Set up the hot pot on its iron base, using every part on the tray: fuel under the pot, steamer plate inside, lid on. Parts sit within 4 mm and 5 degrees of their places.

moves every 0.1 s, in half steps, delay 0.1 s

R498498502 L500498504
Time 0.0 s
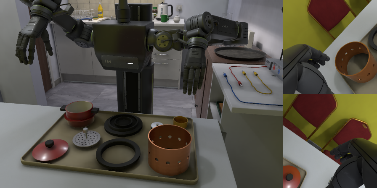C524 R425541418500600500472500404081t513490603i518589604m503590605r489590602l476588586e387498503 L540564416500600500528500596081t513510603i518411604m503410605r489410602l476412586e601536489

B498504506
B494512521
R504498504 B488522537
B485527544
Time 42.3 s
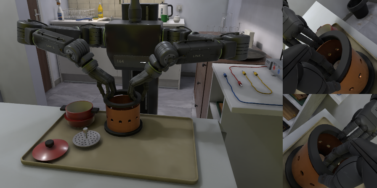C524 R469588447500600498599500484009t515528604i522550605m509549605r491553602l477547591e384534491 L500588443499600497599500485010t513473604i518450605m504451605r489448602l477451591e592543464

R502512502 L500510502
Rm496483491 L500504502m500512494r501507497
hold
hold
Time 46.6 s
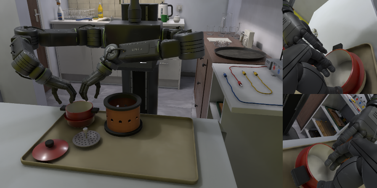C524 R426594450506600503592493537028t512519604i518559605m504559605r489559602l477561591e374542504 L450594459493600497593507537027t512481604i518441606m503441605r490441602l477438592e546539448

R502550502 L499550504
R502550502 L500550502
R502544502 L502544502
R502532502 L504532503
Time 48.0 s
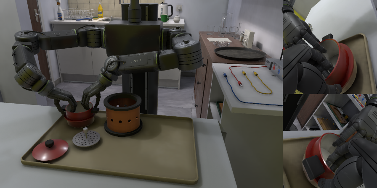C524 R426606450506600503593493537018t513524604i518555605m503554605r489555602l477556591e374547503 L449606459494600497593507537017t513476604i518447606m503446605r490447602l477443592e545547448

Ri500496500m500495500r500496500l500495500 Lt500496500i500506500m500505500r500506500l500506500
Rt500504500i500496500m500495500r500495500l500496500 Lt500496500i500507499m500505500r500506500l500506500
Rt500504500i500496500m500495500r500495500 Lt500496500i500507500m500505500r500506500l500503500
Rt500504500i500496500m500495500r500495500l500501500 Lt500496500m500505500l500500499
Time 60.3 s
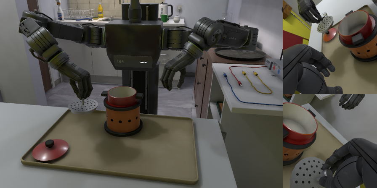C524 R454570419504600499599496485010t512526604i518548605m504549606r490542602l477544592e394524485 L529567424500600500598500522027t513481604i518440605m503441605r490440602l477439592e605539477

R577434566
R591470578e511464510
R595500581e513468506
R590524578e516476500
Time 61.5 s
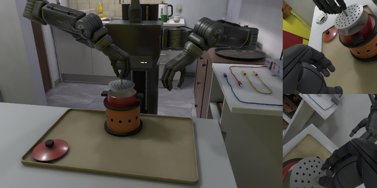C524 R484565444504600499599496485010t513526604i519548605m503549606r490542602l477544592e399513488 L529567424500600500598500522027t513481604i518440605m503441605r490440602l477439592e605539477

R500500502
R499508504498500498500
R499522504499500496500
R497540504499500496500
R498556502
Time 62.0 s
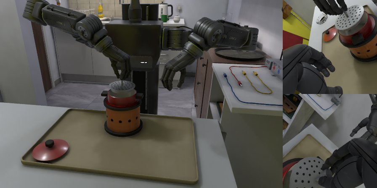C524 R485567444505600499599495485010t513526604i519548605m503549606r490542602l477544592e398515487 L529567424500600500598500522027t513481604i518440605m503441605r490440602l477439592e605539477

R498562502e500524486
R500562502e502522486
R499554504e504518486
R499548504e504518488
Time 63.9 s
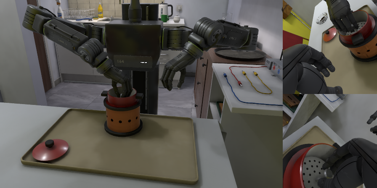C524 R484585444506600499599494485016t513523605i519551606m503551606r490545602l477547592e399521483 L529567424500600500598500522027t513481604i518440605m503441605r490440602l477439592e605539477

Rt500496500i499509500r500512500
Rl500509500
R500482502r500505500l500505500
R500458502
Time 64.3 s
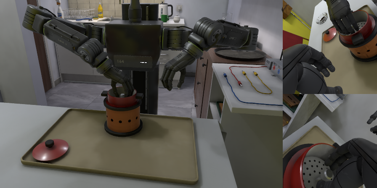C524 R484585444506600499599494485030t513518605i518560606m503561606r490558602l477560592e399521483 L529567424500600500598500522027t513481604i518440605m503441605r490440602l477439592e605539477

R492442497m500500499l500502500
R479438491498502500500
R452452473500508500500e477496521
R422472452500514500500e468510522
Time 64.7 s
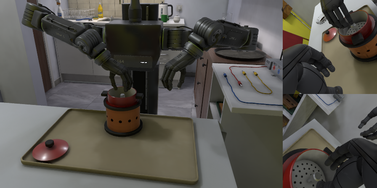C524 R483576443506600498599494484030t513518605i518560606m503561605r490560602l477562592e397519485 L529567424500600500598500522027t513481604i518440605m503441605r490440602l477439592e605539477

R401492435500516500500e465522519
R390510427502518502500e465532515
R388522427502518502500e472534510
R388530427502520502500e477538507
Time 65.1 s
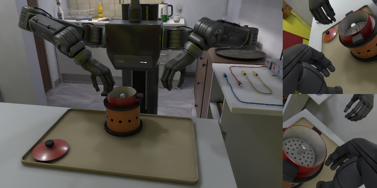C524 R463575429505600499596494473030t513518605i518560606m503561605r490560602l477562592e390523490 L529567424500600500598500522027t513481604i518440605m503441605r490440602l477439592e605539477

R388538427500520502500e482540501
R389542429500520502500e488540496
R391550429500518502500e496542489
R395558432500518502500
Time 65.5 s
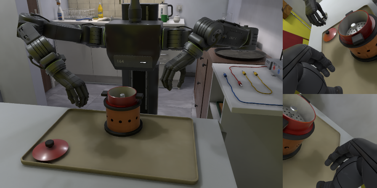C524 R446582418505600499593495463030t513518605i518560606m503561605r490560602l477562592e387528490 L529567424500600500598500522027t513481604i518440605m503441605r490440602l477439592e605539477

R402566435499516504500
R412574442499516504500
R434574456499512504500
R458566471498508502500
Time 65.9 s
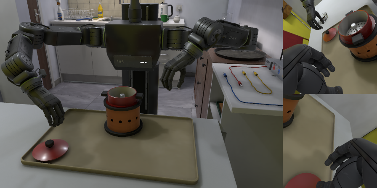C524 R428595406504600499589496454030t513518605i518560606m503561605r490560602l477562592e388539486 L529567424500600500598500522027t513481604i518440605m503441605r490440602l477439592e605539477

R480548487
hold
hold
hold
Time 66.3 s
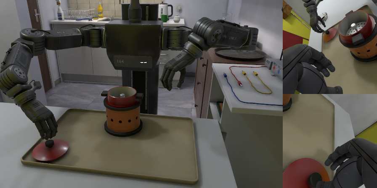C524 R425601404503600498588496452030t513518605i518560606m503561605r490560602l477562592e389543485 L529567424500600500598500522027t513481604i518440605m503441605r490440602l477439592e605539477

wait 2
R500522502500502500500t499497500i500504500m500503500r500504500l500504500e507504491
R500542502502502500500t499494500i500506500m500506500r500507500l500506500e510518489
R500552502l500506500e510528489
R500546502e510526489
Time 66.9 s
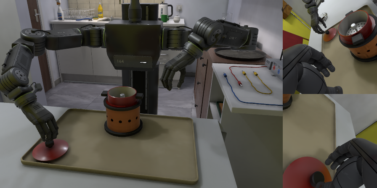C524 R425604404503600498587496452035t513516605i518563606m503563605r490564603l477565592e389544484 L529567424500600500598500522027t513481604i518440605m503441605r490440602l477439592e605539477

R500530502
hold
hold
hold
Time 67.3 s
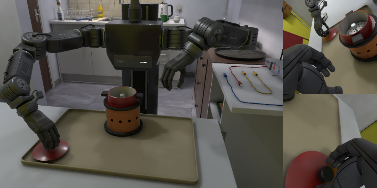C524 R425611404503600499587497451042t512512605i518566606m503567605r490567602l477569592e390547483 L529567424500600500598500522027t513481604i518440605m503441605r490440602l477439592e605539477

Rt501504500i500496500m500498500r500497500l500497500
Rt501506500i500494500m500495500r500495500l500495500
Ri500494500r500495500l500495500
Rt500505500i500493500m500495500r500495500l500495500
Rt500504500i500493500m500495500r500494500l500495500
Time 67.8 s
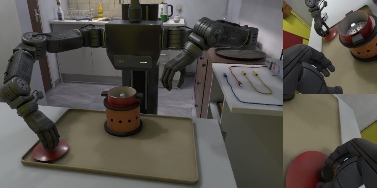C524 R425611404503600499587497451033t513517605i518561606m503563605r490563602l477565592e390547483 L529567424500600500598500522027t513481604i518440605m503441605r490440602l477439592e605539477

Rt500504500i500493500m500495500r500494500l500495500
Rt500504500i500493499m500495500r500494500l500495500
Rt500499500i500499499m500495500r500494500l500495500
Rm500495500r500494500l500495500
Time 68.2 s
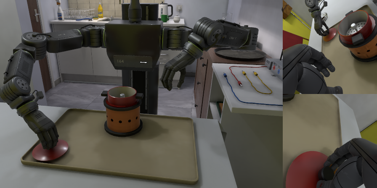C524 R425611404503600499587497452024t513519605i518555606m503557605r490556603l477559592e390547483 L529567424500600500598500522027t513481604i518440605m503441605r490440602l477439592e605539477

Rm500498500r500494500l500495500
Rt501512498i500494499l500495500
Rt501519495i500490498m501499499
R500496502t500514497i500493499
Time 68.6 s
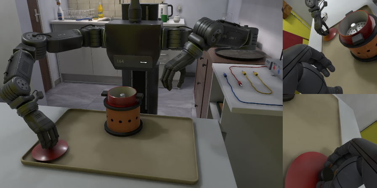C524 R425611404503600499587497452022t513519605i518554605m503555606r490549603l477552592e390547483 L529567424500600500598500522027t513481604i518440605m503441605r490440602l477439592e605539477

R502484502t500513497i499492498m500497499
R502466502t501514496i499490497m500495498
R505438505t502516496i499489497m500494498
R511412510t502517495i499488496m500493497r500499500l500499500
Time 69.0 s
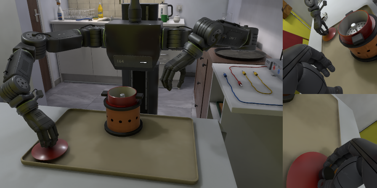C524 R425607404503600499587497452021t512521604i518554606m503556605r490549603l477551592e390544484 L529567424500600500598500522027t513481604i518440605m503441605r490440602l477439592e605539477

R525390520t502518495i499487496e492440515
R540380530t503521494i499487496e491432523
R557382541t503523492i499486495m501492497e494428523
R568390548e496430528
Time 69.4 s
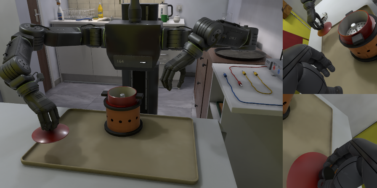C524 R430589407503600499587497451020t513522604i518554606m503555605r490548603l477550592e388533488 L529567424500600500598500522027t513481604i518440605m503441605r490440602l477439592e605539477

R579402556i499485495e500434524
R588412562t502522493e505438521
R597424569e509440520
R603434572e516442516
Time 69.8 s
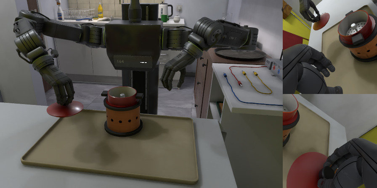C524 R442574415503600499587497451020t513522604i518554606m503556605r490548603l477550592e387524492 L529567424500600500598500522027t513481604i518440605m503441605r490440602l477439592e605539477

R606446574e522442513
R608456575
R612468577
R612480579
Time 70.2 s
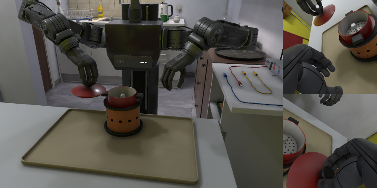C524 R463563429503600499587497451020t513522604i518554606m503555605r490548603l477550592e392511495 L529567424500600500598500522027t513481604i518440605m503441605r490440602l477439592e605539477

R606500574e551446497
R593518566
R568534548
R540540530
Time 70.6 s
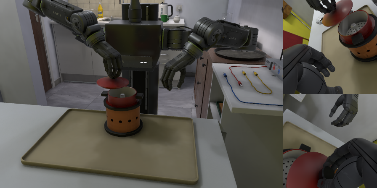C524 R481564441502600499587497451020t513522604i518554606m503555605r490548603l477550592e401502494 L529567424500600500598500522027t513481604i518440605m503441605r490440602l477439592e605539476

R516530515
hold
hold
hold
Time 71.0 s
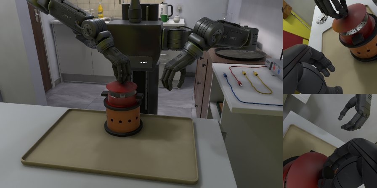C524 R484568444503600499587497451020t513522604i518554606m503555605r490548603l477550592e403502493 L529567424500600500598500522027t513481604i518440605m503441605r490440602l477439592e605539476

hold
R499504504501500496500
R499510506503500494500
R497518506
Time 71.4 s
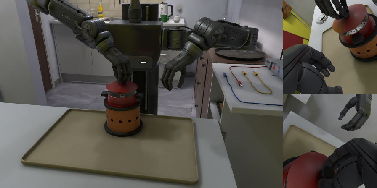C524 R485569444505600500587496451020t513522604i518554606m503555605r490548603l477550592e402503493 L529567424500600500598500522027t513481604i518440605m503441605r490440602l477439592e605539477

R497522504
R497522504500500498500
R499516504
R499510504
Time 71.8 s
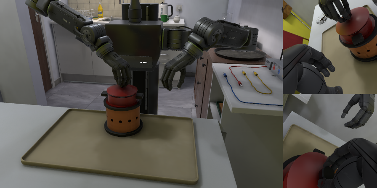C524 R484573444506600500587495451020t513522604i518554606m503555605r490548603l477550592e402504492 L529567424500600500598500522027t513481604i518440605m503441605r490440602l477439592e605539477

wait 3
R500500502t502517495i499488496m500494498
Rt501506499i500496499m500498500
Rt500499500i500501500m500501500r500501500l500501500
R498500502t500499500m500501500r500502500l500502500
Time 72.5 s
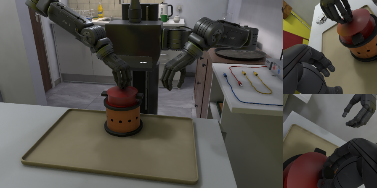C524 R485574444506600500587495451023t513520605i518555606m503556606r490548603l477550592e402504491 L529567424500600500598500522027t513481604i518440605m503441605r490440602l477439592e605539477

Rt500499500i500502500m500502500r500503500l500503500
Rt500498500i500502500m500503500r500503500l500503500
Rt500495500i500507500m500506500r500507500l500507500
Rt500491499i500512499m500510499r500517500l499512501
R500496502t500501500i499502500m501500500r500508500l500507500
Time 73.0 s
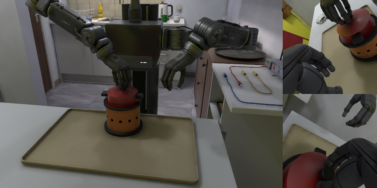C524 R484574444506600500587495451031t513517605i518560606m503561605r490554603l477556592e402504491 L529567424500600500598500522027t513481604i518440605m503441605r490440602l477439592e605539477

R499482504t500498500i499503500m501503500r500508500l500509500
R497464504t500495500i500506500m500506500r500508499l500510499e496490512
R483452504t500487500i500513499m500514500r500513500l500514499e483494518
R467448503t500484500i500516499m500516500r500516500l500514497
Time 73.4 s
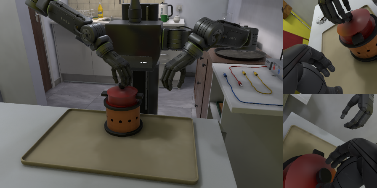C524 R484571444506600500587495451042t513512605i518567606m503567605r490567602l477569592e402504492 L529567424500600500598500522027t513481604i518440605m503441605r490440602l477439592e605539477

R437452503m500511500r500512500
R410456505i500506500l500505498
R390460506e423536557
R382466507
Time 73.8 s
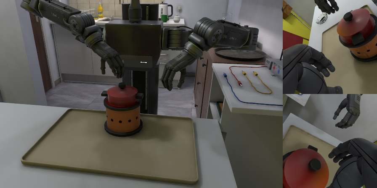C524 R471562445506600500587495451070t513498605i518581605m503581605r489581602l477581589e390507501 L529567424500600500598500522027t513481604i518440605m503441605r490440602l477439592e605539477

R380470506
R380474506
R382482505e449542555
R388490506e460536549
